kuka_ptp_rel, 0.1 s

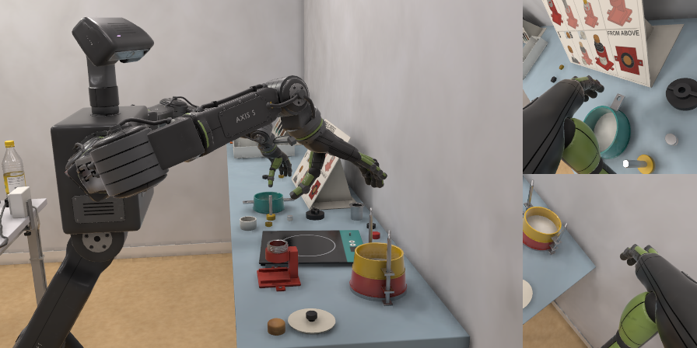R joints 129 68 -110 105 97 -66 17, 490 -302 350, 1 0 -100, 94 34 1, 96, tips 15 -36 106, 21 129 107, 4 130 108, -12 131 104, -31 125 83. L joints 89 78 -101 88 -128 68 -100, 476 579 133, -1 1 -100, -52 -86 0, 96, tips 15 26 115, 21 -120 115, 4 -120 117, -12 -121 113, -28 -117 92. Torso joints 460. Base. Camera 289 -1299 664, 6 96 -26, 100 -7 -3

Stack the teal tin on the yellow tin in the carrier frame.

L: PTP_REL {A1 -0.81, A2 0.24, A3 0.23, A4 -3.46, A5 0.86, A6 -0.76, A7 -0.09}
